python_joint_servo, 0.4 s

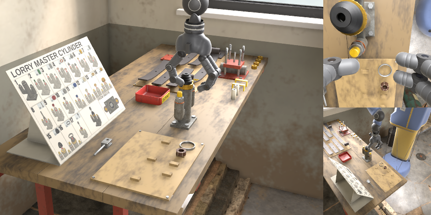R joints 119 24 -123 111 -63 17 17, 709 -89 163, -1 -2 -100, -92 40 0, 51, tips 0 -37 161, 15 36 162, -15 36 162. Torso joints 685. Base. Camera 775 1106 629, 2 -91 -41, -100 -3 2
arm.servo_j([2.078, 0.424, -2.153, 1.941, -1.098, 0.304, 0.295])
arm.gripper.move(0.051)
arm.move_thumb(0.000, -0.037, 0.161)
arm.move_index(0.015, 0.036, 0.162)
arm.move_middle(-0.015, 0.036, 0.162)
torso.move(0.685)
base.move(0.000, 0.000, 0.000)

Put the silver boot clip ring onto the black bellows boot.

arm.servo_j([1.973, 0.288, -2.109, 1.842, -1.090, 0.257, 0.508])
arm.move_thumb(0.000, -0.038, 0.161)
arm.move_middle(-0.015, 0.036, 0.163)
